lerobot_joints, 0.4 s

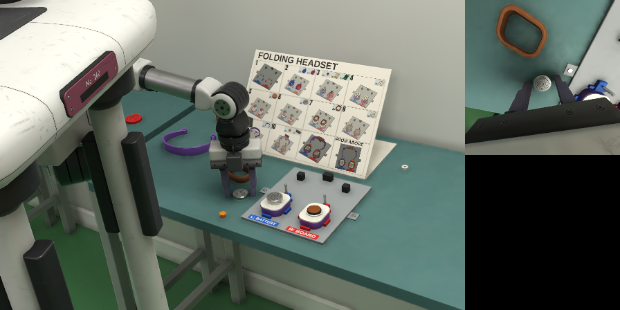R joints -32 95 98 133 91 80 68, 527 -197 750, -1 0 -100, 18 -98 0, 47. Torso joints 525. Base. Camera -642 -601 1546, 82 29 -49, 27 -96 -10
{"j1.pos": -31.7, "j2.pos": 95.1, "j3.pos": 97.9, "j4.pos": 133.2, "j5.pos": 91.2, "j6.pos": 80.5, "j7.pos": 68.4, "grip.pos": 43, "t1.pos": 524.8, "forward.pos": 0.0, "left.pos": 0.0, "turn_left.pos": 0.0}

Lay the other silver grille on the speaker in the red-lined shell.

{"j1.pos": -31.8, "j2.pos": 95.1, "j3.pos": 97.9, "j4.pos": 133.2, "j5.pos": 91.2, "j6.pos": 80.5, "j7.pos": 68.4, "grip.pos": 28, "t1.pos": 524.8, "forward.pos": -0.1, "left.pos": 0.0, "turn_left.pos": 0.0}
